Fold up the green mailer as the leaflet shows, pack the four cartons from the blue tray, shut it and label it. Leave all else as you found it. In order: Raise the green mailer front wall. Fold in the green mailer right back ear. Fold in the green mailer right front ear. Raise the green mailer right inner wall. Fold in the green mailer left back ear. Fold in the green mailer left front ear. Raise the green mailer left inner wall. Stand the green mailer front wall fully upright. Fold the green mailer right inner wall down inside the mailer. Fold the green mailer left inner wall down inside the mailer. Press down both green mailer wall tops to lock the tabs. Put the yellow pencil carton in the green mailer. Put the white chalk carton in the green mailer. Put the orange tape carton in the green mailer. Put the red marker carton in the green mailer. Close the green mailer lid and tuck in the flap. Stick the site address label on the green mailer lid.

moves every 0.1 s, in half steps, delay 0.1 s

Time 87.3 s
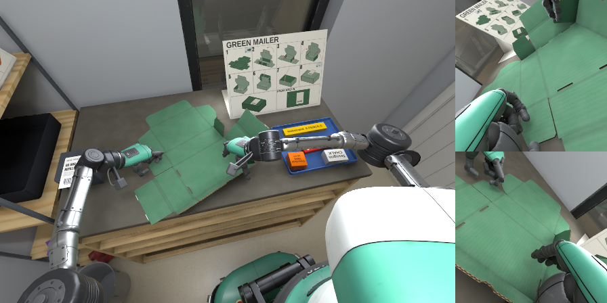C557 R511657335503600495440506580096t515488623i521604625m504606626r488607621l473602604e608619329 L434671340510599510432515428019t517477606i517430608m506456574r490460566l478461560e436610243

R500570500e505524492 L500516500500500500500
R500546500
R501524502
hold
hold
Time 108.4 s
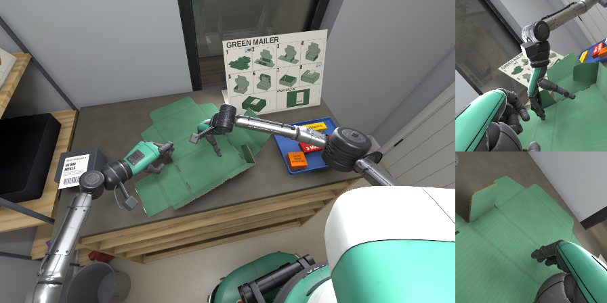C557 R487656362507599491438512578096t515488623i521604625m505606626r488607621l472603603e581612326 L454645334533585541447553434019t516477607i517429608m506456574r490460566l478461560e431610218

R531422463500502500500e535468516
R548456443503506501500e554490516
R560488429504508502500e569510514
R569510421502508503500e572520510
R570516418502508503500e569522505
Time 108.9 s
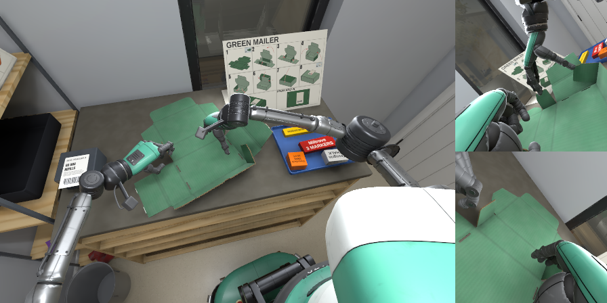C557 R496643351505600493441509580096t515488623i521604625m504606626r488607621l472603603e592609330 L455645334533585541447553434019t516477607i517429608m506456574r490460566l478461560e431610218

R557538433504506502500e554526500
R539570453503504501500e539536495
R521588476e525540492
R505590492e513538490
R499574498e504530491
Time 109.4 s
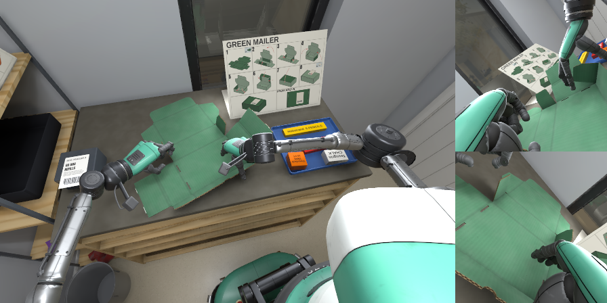C557 R509658336503600496445505583096t515488623i521604625m504606626r488607621l472603603e606619329 L455645334533585541447553434019t516477607i517429608m506456574r490460566l478461560e431610218

R499552498
R500526500
hold
hold
hold
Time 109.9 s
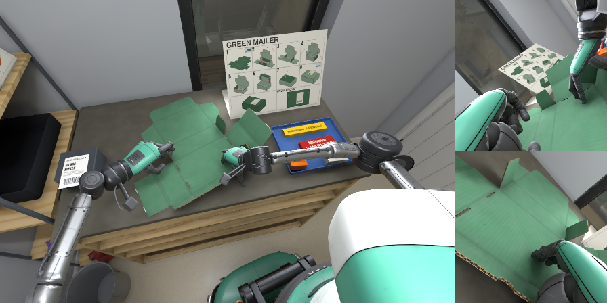C557 R509666336502600497445504583096t515488623i521604625m504607625r488607621l472603603e606622328 L455644334533585541447553434019t516477607i517429608m506456574r490460566l478461560e431610218

L518514464493488504500
L539526425487476506500
L548530406485472507500
Rt501501500 L547532408484472508500
L544530415485474509500
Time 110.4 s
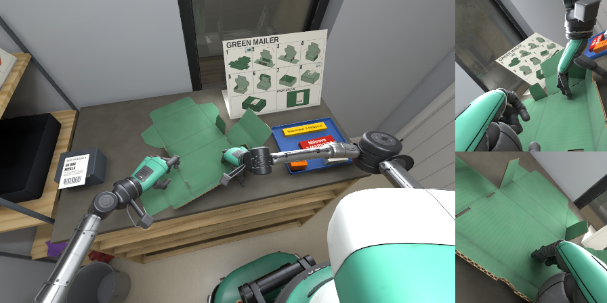C557 R509666336502600497445503583096t515488623i521604625m504606625r488607621l472603603e606622328 L461649321524589539455546423019t516477607i517429608m506456574r490460566l478461560e431604203

L541528421485476507500
Rt500499500m501501501 L528536446489480504500
L509552480492486502500
L488548514497500502500
L474530539498512501500
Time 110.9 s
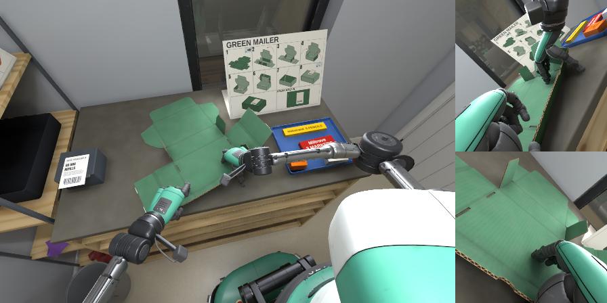C557 R509666336502600497445503583096t515487623i521604625m504607625r488607621l472603603e606622328 L469661304512594532469535411019t516477607i517429608m506456574r490460566l478461560e434599191

L472504554498522501500
L480484564498532501500
L497472565500536500500t500499500
Rm500500501 L517474562502538499500
L536480553502538499500e495522580
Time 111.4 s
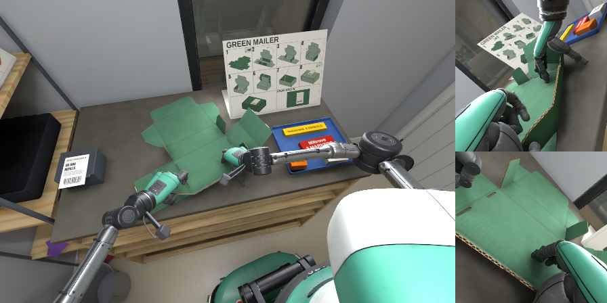C557 R509666336502600498445503583096t515488623i521604625m504607625r488607621l472603603e606622328 L465660317518594528450534420020t517478607i517429608m506456574r490460566l478461560e431606205

L554486542500538500500
L566494528501538502500
Rm501500501 L574504514500538500500t501498499
L576518498500532500500
L569526486500522500500t501498499
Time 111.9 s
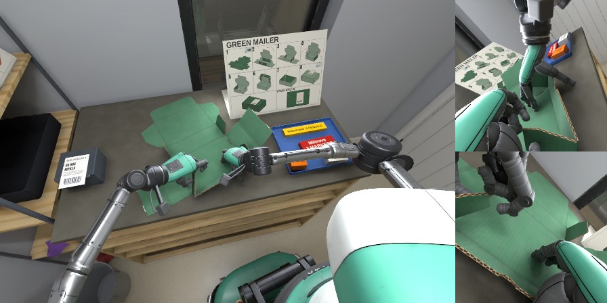C557 R508666336502600498445503583096t515488623i521604625m504607625r488607621l472603603e606622328 L480657326527594521425534443020t516478607i517429608m506456574r490460566l478461560e431612224

L547522485500512500500
L519510493
L484478496500496500500
L453442496498492501500e491468473
Rm500499501 L431430495496494505500
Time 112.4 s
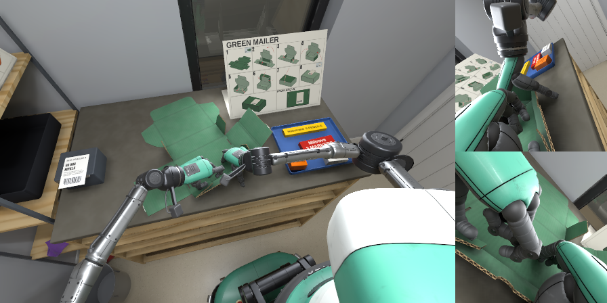C557 R509666336502600498445503583096t515487623i521604625m504607625r488607621l472603603e606622328 L489659324529594518420534451018t517476606i517429608m506456574r490460566l478461560e432614226

L423442493494498509500
Rt499501500 L413466499493500511500t500501501
L400484509493500511500
L393502501492500510500
Rt500499500 L395514481494500509500
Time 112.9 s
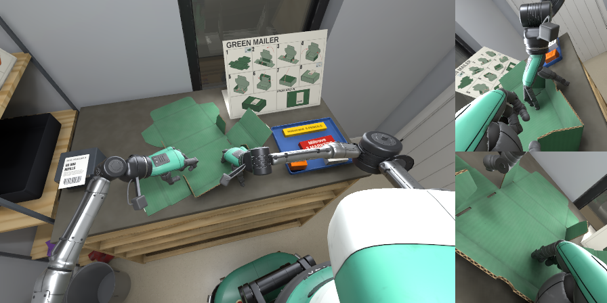C557 R509666336502600498445503583096t515489623i521604625m504607625r488607621l472603603e606622328 L464646323521597514419525447019t517477607i517429608m506456574r490460566l478461560e431608224

L403532470495500508500e498494485
Rm501499501 L410550468497500507500
L418562468497500507500
L420570469494500506500
L437572477496500505500
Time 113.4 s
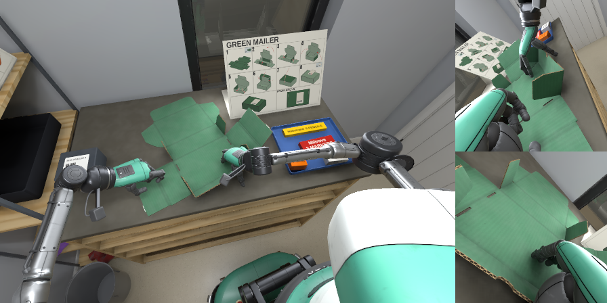C557 R509666336502600498445503583096t515487623i521604625m504607625r488607621l472603603e606622328 L439658314515598510418518446019t517477607i517429608m506456574r490460566l478461560e431609220

L462574488498500504500
Rt501501500 L484560496
L496542500
L500522500
Rm500499500
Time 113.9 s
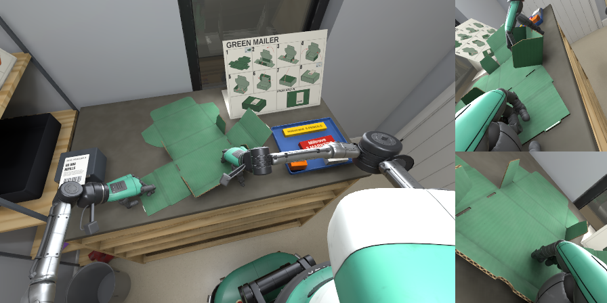C557 R509666336502600498445503583096t515488623i521604625m504607626r488607621l472603603e606622328 L431672311513599508417515446018t518476606i517429608m506456574r490460566l478461560e431612221

L501514502t499501501
hold
R500510500m500497501 Lt500502502
L501512502
Lt500502503
Lt500503503
hold
Rm500496501 Lt499503503
Rm500496502 Lt499503503
hold
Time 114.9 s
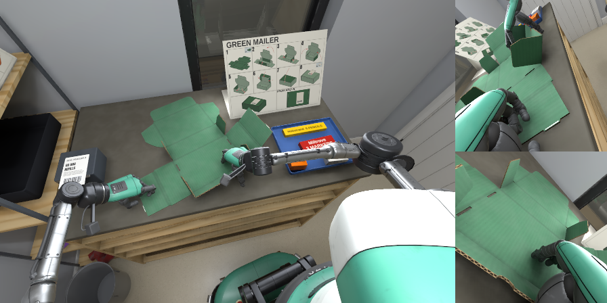C557 R509666336502600498445503583096t515488623i521604625m504608625r488607621l472603603e606622328 L432672311512599508417514446019t517477606i517429608m506456574r490460566l478461560e431612221

Rm500495502
Lt499503504
hold
hold
hold
hold
Rm501494501
hold
hold
Rm500494502 Lt499504503
hold
hold
hold
hold
Rm500493501
hold
Lt499504503
Rm500493502
hold
Lt499505502
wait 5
Rm500492501 Lt499504503
hold
hold
hold
Lt499503503
hold
hold
Rm500492502 Lt499503502
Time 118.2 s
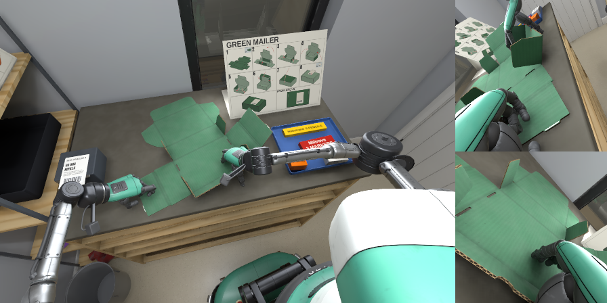C557 R509666336502600498445503583096t515488623i521604625m504607625r488607621l472603603e606622328 L432672311512599508417514446019t517477606i517429608m506456574r490460566l478461560e431612221

hold
hold
hold
hold
hold
Lt499503502
hold
hold
Lt499503502
Lt499503501
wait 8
R502514499 L505510504
R502516499 L512508509501502495500t498503501
R502516499 L514508512
L514506512501502495500
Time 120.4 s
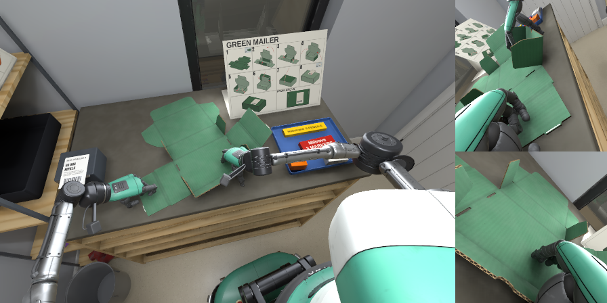C557 R508666336501600498445502583096t515488623i521604625m504606625r488607621l472603603e606622328 L433672312513599509417516446021t516480606i517429608m506456574r490460566l478461560e431613222

L512508509t500501501
Rm500493502
hold
L504508502
Lt502501501
hold
Lt502501500
Rm500494502
Lt502500500
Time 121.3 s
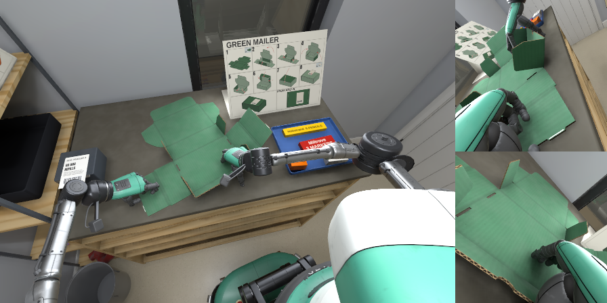C557 R508666336501600498445502583096t516488623i521604625m504606625r488607621l472603603e606622328 L434672313514599509417517447022t515480606i517429608m506456574r490460566l478461560e432613222

L504506502t503500500
Rm501494502 L504494502501500497500e497492499
L504480502503500493500t504501500
L506466506505500490500
Rm501495502 L509462506507500489500t501500500
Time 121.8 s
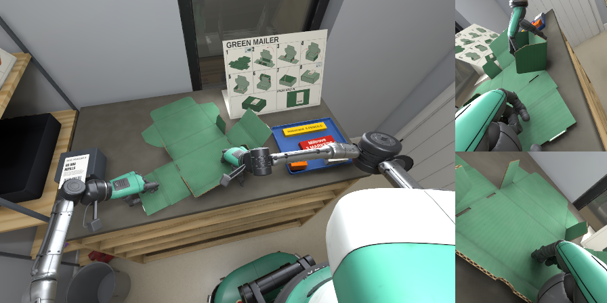C557 R508666336501600499445502583096t516488623i521604625m504605625r488607621l472603603e606622328 L435668314518598511418521447023t519481606i517429608m506456574r490460566l478461560e431612222

L511462507508500486500t499497501
L512462509510500485500t498496501
Rm500495502 L516464511510500485500t498497500
Rm500496502 L517468513508500486500
L506480506
